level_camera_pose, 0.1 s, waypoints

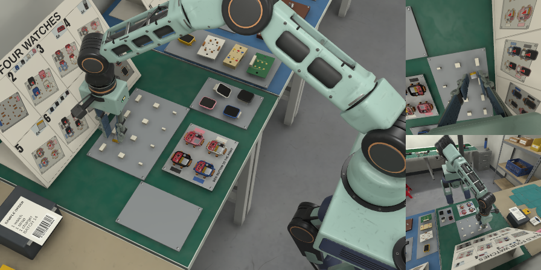R -226 1069 759, 0 100 -1, -93 0 36, 28. Base. Camera 1114, 0 82 57, 100 0 0
R444767440500600499407500536028 B500500500

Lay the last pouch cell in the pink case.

R444770439500600499407500536028
